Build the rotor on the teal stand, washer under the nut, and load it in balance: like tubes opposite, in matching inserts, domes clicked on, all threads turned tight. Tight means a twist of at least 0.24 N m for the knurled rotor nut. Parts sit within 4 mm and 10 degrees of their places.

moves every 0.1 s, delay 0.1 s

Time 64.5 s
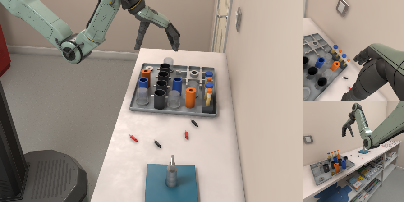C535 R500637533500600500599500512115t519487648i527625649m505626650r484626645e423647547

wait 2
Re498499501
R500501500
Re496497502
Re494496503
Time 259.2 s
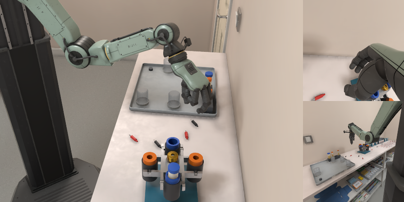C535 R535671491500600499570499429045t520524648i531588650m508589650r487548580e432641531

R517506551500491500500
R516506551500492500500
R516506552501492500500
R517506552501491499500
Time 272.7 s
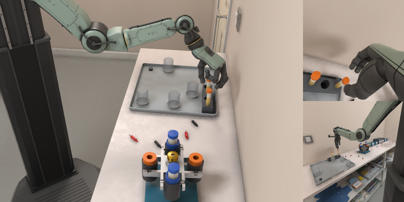C535 R557679535500600500587500451045t520524649i531587650m509588650r487548580e443634545

R499521500
R500519499t501506499
R499512499t502518495i499491498m499492497r500500497
Rt500501500i500499500m500499500r500500501
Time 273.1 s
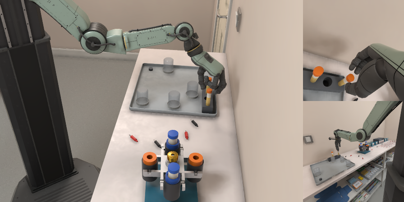C535 R556687535500600500587500452034t519530649i531584650m508583650r487548580e442635545

Rt499495501r500500501
hold
R500500500m500502501
Rt500499500m500500501
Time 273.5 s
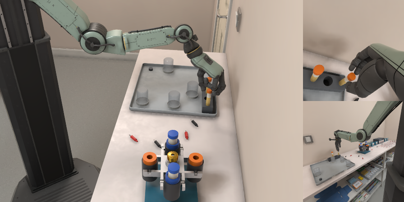C535 R556688535500600500587500452032t519531648i531582650m508582650r487548580e442635545

Rt500504500i500497500m500496500
Ri500496500m500494499
Ri500496500m500494499
Rt500503500i500496500m500495500
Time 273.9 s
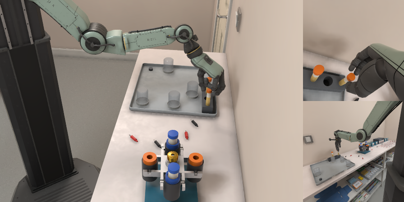C535 R556688535500600500587500451027t519533648i531580650m508579650r487548580e442635545

Rt500503500i500496500m500496500
Rt500503500i500496500m500496500
Rt500503500i500496500m500495500
Rt500503500i500496500
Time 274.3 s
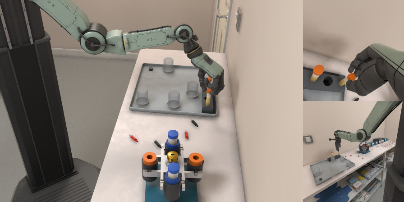C535 R556688535500600500587500451019t519536648i531575650m508573650r487548580e442635545

Rt500499500i500496500m500501500
Ri500495500
Rt500504499i500499500m500497499
Rt501510498i499499499m499494499r500500498
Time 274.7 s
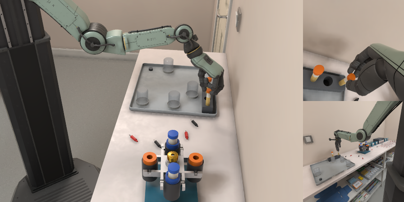C535 R556688535500600500587500451017t519535649i531571650m508572650r487548580e442635545

Rt501509498m499495499r500500496
Ri499498499
R500492500t501507498i500496499m500496498r500500496
R500480500t501508498r500500497
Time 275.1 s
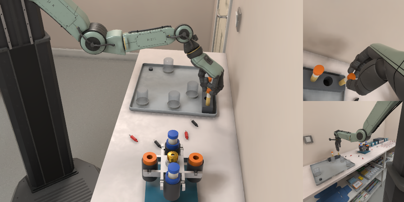C535 R556688535500600500587500451014t520538648i530572650m508570650r487549576e442635545

R500466499r500500497
R499456496500501500500t500508498r500501497
R496454486500502500500t500509498i499496498m500495498r500501497
R493458474500504501500t500510497i499495498r500501497
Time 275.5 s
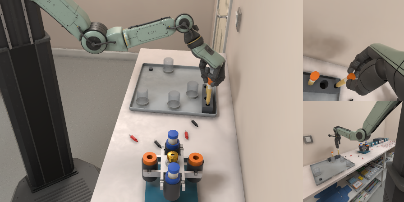C535 R556675534501600500587500451014t520538648i531571650m508570650r487549572e443634544

R491465464500506501500t501512497m500494497r500501497
R490472457500506500500
R488479453500507500500i499495498r500501498
R487482452500507501500t501509498i499496499m500495498r500502499
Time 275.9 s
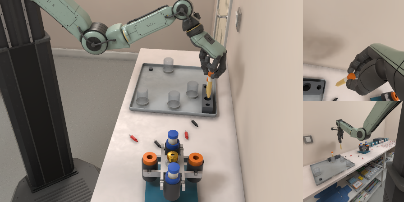C535 R552658517501600500582499443013t520538648i531571649m508570650r487550568e444633537

R488485452500507501500t500508498m500496498
R488488451500508500500
R487491450500508500500
R487492450499507500500
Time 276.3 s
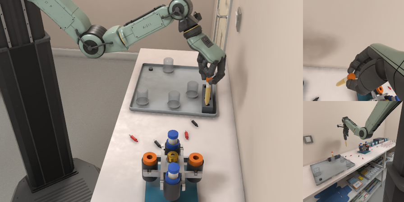C535 R546652498500600501576500435014t519538648i531571650m509570650r487552568e444632530

R487493450499507501500
R487493450500508501500
R487494450500508500500
R487494450499508500500
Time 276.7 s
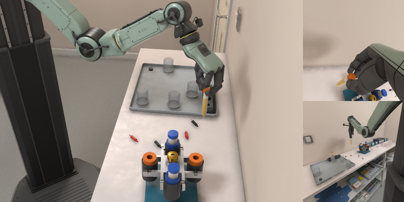C535 R540649473500600501567501426014t519538648i531571650m509570649r487552568e443629518

R487493450499508500500
R487493450499508500500
R488494451499507500500
R488494453500507500500t501509498m499495498
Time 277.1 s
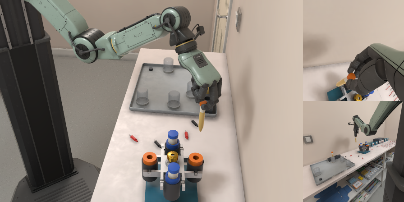C535 R534647454500600500559500419014t519538648i531571650m509570649r487552568e443626510

R490494461500506500500t501510497i499495498m499494498
R493496472499505500500t501512497
R496498484t501511497
R498499495t501507498i499496499m500496498
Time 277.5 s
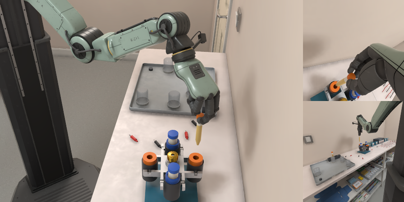C535 R530644437500600501552501414013t519538648i531571649m508570650r487552568e444621502

hold
hold
R500500500
hold
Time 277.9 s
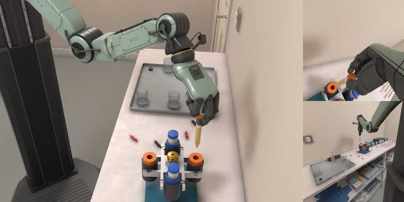C535 R529644435500600500551500414014t520538648i531571650m508570649r487552568e444621502

R500502500
R501509500
R501517499
R501522499
R500525499
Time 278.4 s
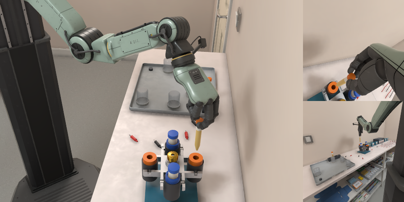C535 R530649435500600500551500414014t520538648i531571650m508570649r487552568e442622502

R500524500500500500500
R500524500
R500529500
R500532500500500500500
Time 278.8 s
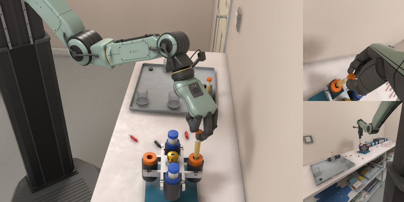C535 R530661435499600500551500414014t520538648i531571650m508570649r487552568e440625503

R500529500t500509498
R500525500t500510497i499495498m500495498
R499519501t500508498i499496499m500496499
R499512500
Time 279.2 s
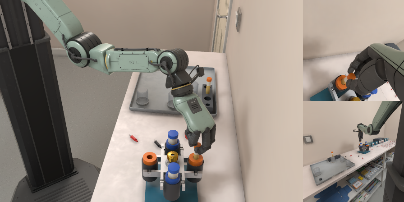C535 R530673435499600500551501414013t519538648i531571649m508570650r487552568e439627504

R500506500
hold
hold
Rt500509498m500495498
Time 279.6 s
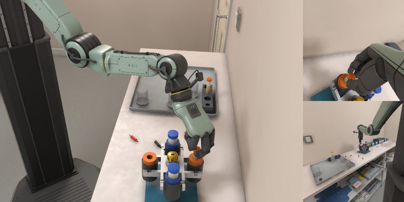C535 R530675435499600500551500414014t519538648i531571650m508570650r487552568e439627505

Rt500504499i500498499m500498499
Rt500499500i500501500m500501500
hold
R500501500t500499500i500501500m500501500
Ri500501500m500501500
Rt500498500i500502500m500502500
Rt500494500i500506500m500507500r500499502
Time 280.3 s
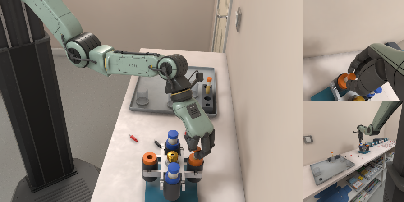C535 R530675435499600500551500414017t519536648i531573650m508572650r487552568e439627505

Rt500492500i500509500m500511500r500498506
Rt500495500r500499506
Rr500499507
Rm500501500r500499506
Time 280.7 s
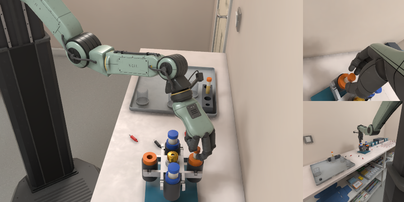C535 R530675435499600500551500414034t519529648i531582650m508583650r487551573e439627505

Rr500498505
hold
hold
hold
R500499500
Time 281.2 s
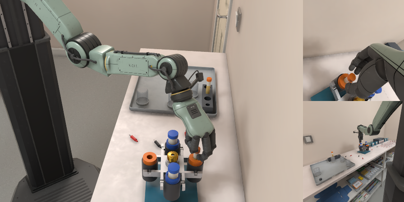C535 R530675435499600500551500414035t519529648i531583650m508583650r487548579e439627505

R500491503
R501480507500499500500
R504478519500497500500
R508483534500494500500
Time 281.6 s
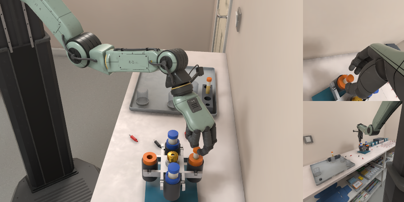C535 R530670437499600500552500415035t519529648i531583650m508583650r487548579e439627505

R510492546500492500500
R512500552500492500500
R513505554501492500500
R513507553501491500500
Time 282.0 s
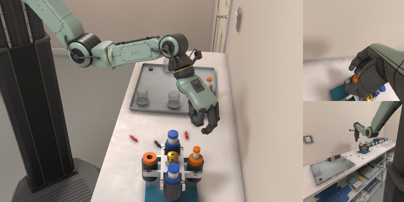C535 R535667458500600499561500421035t519529648i531583650m508583650r487548579e438632513

R512507553501491500500
R512506553500491500500
R512506554500491500500
R512506553501491500500
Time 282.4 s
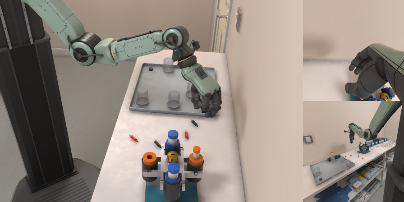C535 R542670484500600499573500431035t519529648i531583650m508583650r487548579e437636526

R512506553501491500500
R512507553501491500500
R512506553501492500500
R513506553500492500500
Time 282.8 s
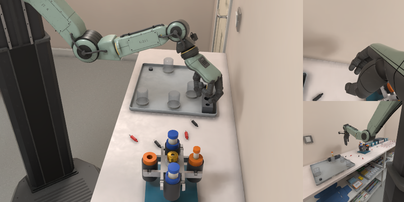C535 R548673508500600500581500442035t519529648i531583650m508583650r487548579e438637535

R513506553500491500500
R512506553501491500500
R512505553501491499500
R512506553500491499500
